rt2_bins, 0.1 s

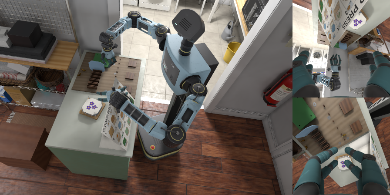R 432 -291 1116, -1 1 -100, -55 84 1, 15, tips 19 -15 131, 19 16 131, -19 15 131, -19 -16 131. L 481 35 1218, 0 -71 -71, 100 0 0, 112, tips 19 79 123, 19 -80 122, -19 -79 123, -19 79 123. Base. Camera 586 676 2142, -25 -50 -83, -94 32 9

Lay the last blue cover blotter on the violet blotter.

0 135 111 114 128 128 104 221 128 128 128 128 128 128 128 128 128 128 128 128 128 128 128 128 128 128 0 128 128 128 128 128 128 128 128 128 128 128 128 128 128 128
